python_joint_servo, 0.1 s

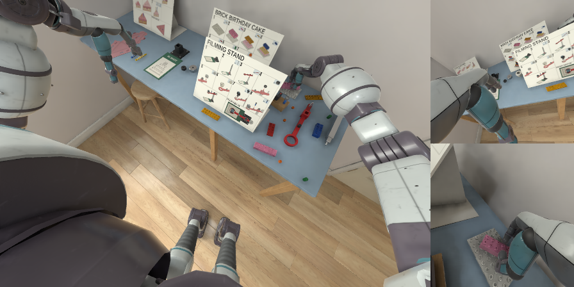R joints 77 27 -58 56 54 -47 14, 951 -206 29, -2 8 -100, 98 19 0, 8, tips 24 38 134, 26 79 136, 9 54 93. L joints 16 56 30 136 61 -96 24, 493 449 344, 0 0 -100, -100 0 0, 119, tips 21 14 152, 30 -130 154, 6 -130 154. Torso joints 496. Base. Camera 162 19 679, 39 13 -91, 31 -95 0
right.servo_j([1.340, 0.472, -1.015, 0.973, 0.937, -0.826, 0.246])
right.gripper.move(0.008)
right.move_thumb(0.024, 0.038, 0.134)
right.move_index(0.026, 0.079, 0.136)
right.move_middle(0.009, 0.054, 0.093)
left.servo_j([0.279, 0.986, 0.521, 2.367, 1.067, -1.677, 0.419])
left.gripper.move(0.119)
left.move_thumb(0.021, 0.014, 0.152)
left.move_index(0.030, -0.130, 0.154)
left.move_middle(0.006, -0.130, 0.154)
torso.move(0.496)
base.move(0.000, 0.000, 0.000)

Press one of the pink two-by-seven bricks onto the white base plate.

right.servo_j([1.340, 0.471, -1.016, 0.972, 0.937, -0.825, 0.245])
right.gripper.move(0.006)
right.move_thumb(0.025, 0.039, 0.132)
right.move_index(0.027, 0.075, 0.134)
right.move_middle(0.009, 0.054, 0.091)
